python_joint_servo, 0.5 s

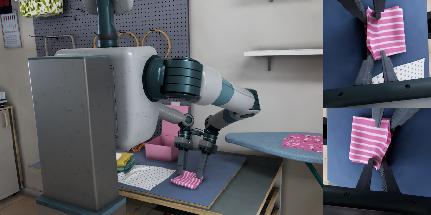R joints 73 13 -107 60 109 -76 -47, 583 -69 36, -42 11 -90, 90 1 -43, 20. L joints 72 8 -107 55 110 -78 -49, 586 30 35, -43 -10 -90, -90 4 43, 20. Torso joints 744. Base. Camera -723 -638 657, 85 50 -20, 50 -87 -4
right.servo_j([1.268, 0.235, -1.867, 1.052, 1.899, -1.331, -0.816])
right.gripper.move(0.020)
left.servo_j([1.261, 0.136, -1.870, 0.953, 1.914, -1.355, -0.848])
left.gripper.move(0.020)
torso.move(0.744)
base.move(0.000, 0.000, 0.000)

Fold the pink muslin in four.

right.servo_j([1.268, 0.207, -1.853, 0.970, 1.905, -1.357, -0.855])
left.servo_j([1.257, 0.094, -1.854, 0.841, 1.922, -1.395, -0.910])
